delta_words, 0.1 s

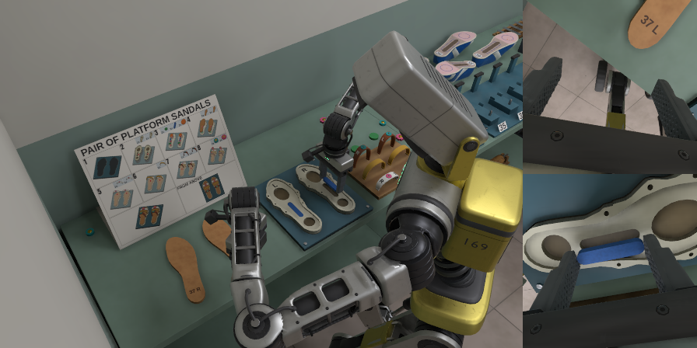R 182 1002 989, 1 100 0, -57 0 82, 65. L -55 961 688, 0 100 0, 48 0 88, 90. Base. Camera 1060, -2 70 72, 100 3 0

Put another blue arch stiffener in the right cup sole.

R left 1 down 2 near 2 tipaway 0 close 4 L up 1 B500500500
